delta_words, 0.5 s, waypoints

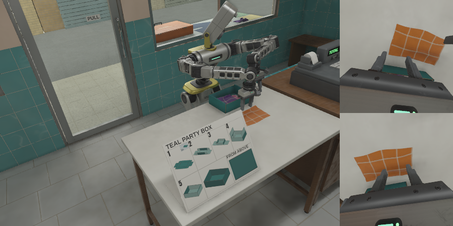R 367 774 1217, -3 100 4, -86 0 -50, 52. L 466 763 1362, 12 97 -21, -87 0 -50, 52. Base. Camera 1732, -6 54 84, 99 10 0

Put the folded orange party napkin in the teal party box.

R right 49 down 74 away 20 tipaway 4 cw 3 tipleft 2 L left 88 down 83 near 45 tipnear 1 cw 2 B500500500
